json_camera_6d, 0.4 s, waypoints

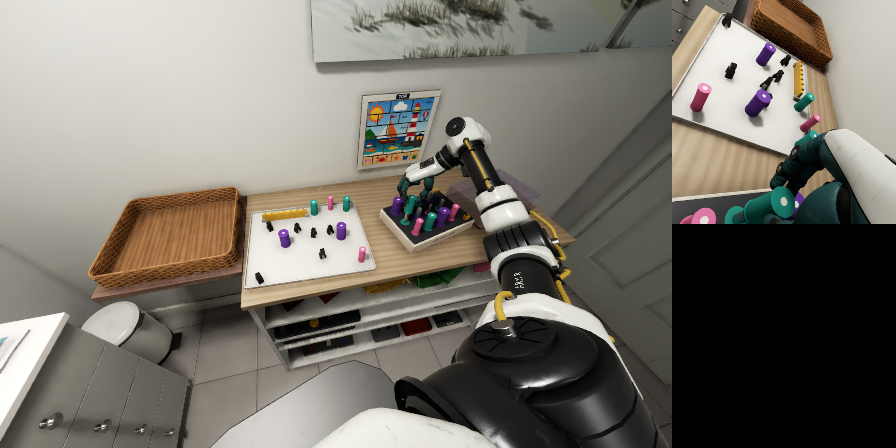R 241 -81 747, 0 69 73, -99 -11 10, 20, tips 15 29 124, 24 64 125, 6 64 125, -10 42 56, -22 42 51. Base. Head -29 46. Camera 640, 0 -69 -73
{"arm": {"position": [0.241, -0.081, 0.747], "rotation": [-0.155, 0.717, -0.679, -0.988, -0.115, 0.104], "gripper": 0.020, "thumb": [0.015, 0.029, 0.124], "index": [0.024, 0.064, 0.125], "middle": [0.006, 0.064, 0.125], "ring": [-0.010, 0.042, 0.056], "little": [-0.022, 0.042, 0.051]}, "base": [0.000, 0.000, 0.000], "head": [-0.499, 0.800]}

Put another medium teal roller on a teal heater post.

{"arm": {"position": [0.240, -0.073, 0.753], "rotation": [-0.155, 0.727, -0.669, -0.988, -0.123, 0.095], "gripper": 0.005, "thumb": [0.016, 0.042, 0.120], "index": [0.023, 0.059, 0.123], "middle": [0.006, 0.057, 0.122], "ring": [-0.010, 0.042, 0.056], "little": [-0.021, 0.042, 0.051]}, "base": [0.000, 0.000, 0.000], "head": [-0.499, 0.800]}
